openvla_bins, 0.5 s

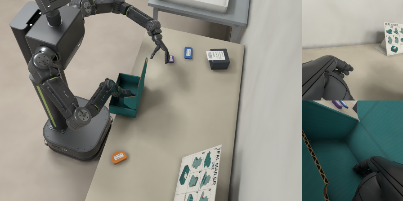R -151 -9 1848, -3 53 84, 98 -17 14, 81, tips 13 -7 103, 18 88 105, 3 90 106, -11 90 102, -24 88 86. L 47 -241 1815, -30 94 18, -93 -33 15, 79, tips 12 7 104, 18 -86 105, 3 -85 106, -11 -85 102, -23 -83 88. Base. Camera 2373, 6 -54 -84

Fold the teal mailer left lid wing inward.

128 128 128 128 128 128 217 129 128 128 128 128 128 127 128 127 128 128 128 128 128 128 91 135 122 108 121 132 250 128 128 128 128 128 128 128 128 128 128 128 128 128 128 128 128 128 128
